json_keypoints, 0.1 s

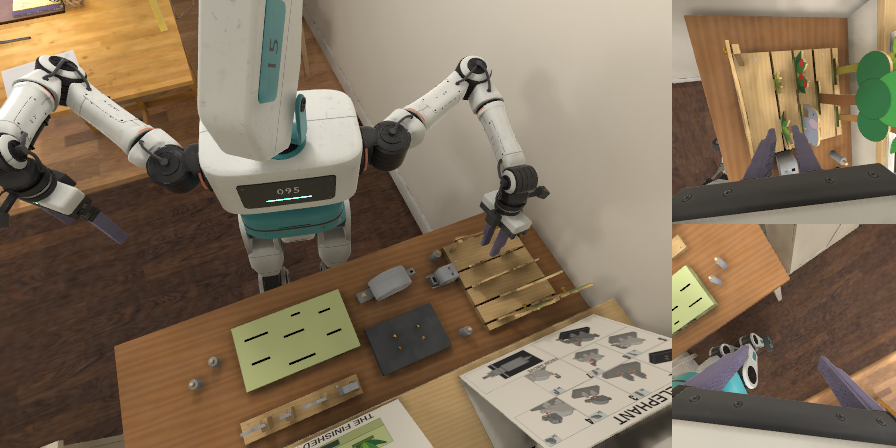R 129 -440 299, 0 0 -100, -48 -88 0, 128. L 236 547 96, 26 6 -96, 94 21 27, 30. Base. Camera 543 21 1008, -44 9 -90, 16 99 3
{"right": {"points": [129.3, -439.9, 419.3, 164.8, -374.9, 299.3, 93.8, -504.7, 299.2]}, "left": {"points": [205.1, 539.8, 212.1, 259.5, 552.3, 103.1, 212.9, 541.9, 89.9]}, "base": [0.0, 0.0, 0.000]}

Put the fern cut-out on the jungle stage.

{"right": {"points": [129.5, -439.8, 419.3, 165.0, -374.8, 299.3, 93.9, -504.6, 299.2]}, "left": {"points": [226.4, 539.9, 213.2, 268.7, 550.0, 98.7, 220.9, 539.3, 90.8]}}
